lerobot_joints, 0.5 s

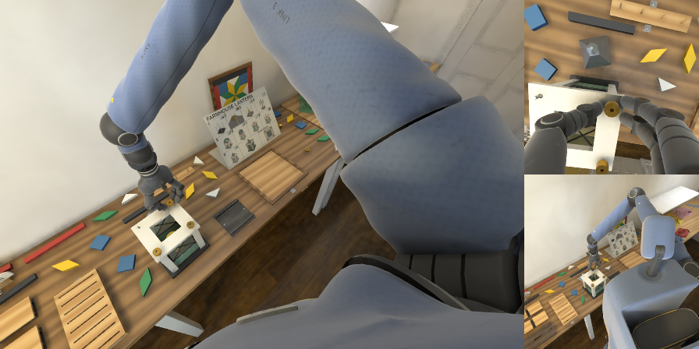R joints 110 -1 -134 103 -43 10 -108, 671 105 209, 1 0 -100, 47 -88 1, 27, tips 0 -26 176, 15 24 178, -15 24 178. Torso joints 889. Base. Camera 129 -33 900, 58 -26 -77, -40 -91 0
{"j1.pos": 110.4, "j2.pos": -0.9, "j3.pos": -134.0, "j4.pos": 103.3, "j5.pos": -43.4, "j6.pos": 10.2, "j7.pos": -107.6, "grip.pos": 18, "thumb_x.pos": 0.0, "thumb_y.pos": -25.8, "thumb_z.pos": 176.5, "index_x.pos": 15.2, "index_y.pos": 23.9, "index_z.pos": 178.2, "middle_x.pos": -15.2, "middle_y.pos": 24.0, "middle_z.pos": 178.1, "t1.pos": 889.4, "forward.pos": 0.0, "left.pos": 0.0, "turn_left.pos": 0.0}

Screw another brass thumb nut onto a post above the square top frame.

{"j1.pos": 115.3, "j2.pos": -6.4, "j3.pos": -142.4, "j4.pos": 103.9, "j5.pos": -32.2, "j6.pos": 13.2, "j7.pos": -160.2, "grip.pos": 18, "thumb_x.pos": 0.0, "thumb_y.pos": -25.3, "thumb_z.pos": 176.1, "index_x.pos": 15.2, "index_y.pos": 23.9, "index_z.pos": 178.4, "middle_x.pos": -15.2, "middle_y.pos": 23.7, "middle_z.pos": 178.3, "t1.pos": 890.7, "forward.pos": 0.0, "left.pos": 0.0, "turn_left.pos": 0.0}
